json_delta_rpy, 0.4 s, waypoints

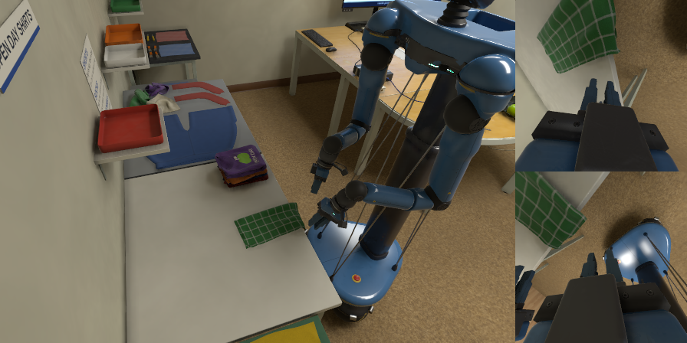R 335 -61 72, 24 10 -97, -53 -82 -22, 20. L 429 116 80, 50 -17 -85, -73 44 -52, 18. Base. Camera 898 718 1023, -26 -69 -68, -95 33 3

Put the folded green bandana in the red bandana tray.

{"right": {"position": {"x": 0.0, "y": 0.0, "z": -9.6}}, "left": {"position": {"x": -0.3, "y": -0.1, "z": -10.0}}}
